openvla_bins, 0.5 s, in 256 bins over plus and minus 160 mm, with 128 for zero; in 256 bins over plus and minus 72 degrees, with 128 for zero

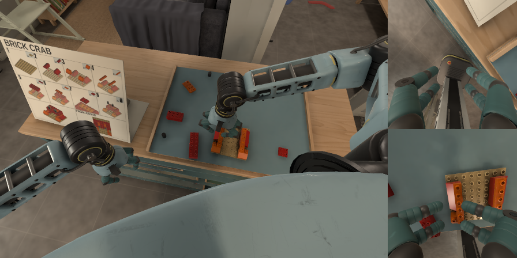R 87 5 620, -2 45 89, 93 33 -15, 26, tips 19 -21 109, 19 21 109, -19 21 109, -19 -21 109. L -225 126 553, 0 45 89, 79 -54 28, 49, tips 18 33 131, 19 -33 131, -19 -33 131, -19 33 131. Base. Head -19 63. Camera 1446, 0 -45 -89

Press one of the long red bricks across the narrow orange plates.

90 100 130 122 150 180 60 128 128 128 128 128 128 128 128 128 128 128 128 128 128 128 128 128 128 113 128 128 128 128 128 128 128 128 128 128 128 128 128 128 128 128 128
